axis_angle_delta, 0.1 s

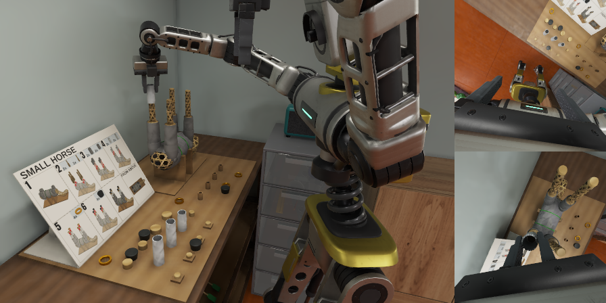R 548 -471 394, 11 -36 -93, -95 -30 0, 29. L 274 56 582, 0 0 -100, 0 -100 0, 110. Base. Camera 333 674 648, -6 -92 -40, -100 5 3

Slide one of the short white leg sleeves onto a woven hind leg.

right position: 0.0 0.0 -2.5; gripper: 2.6
left position: 0.0 0.0 0.0
base: 0.0 0.0 0.0
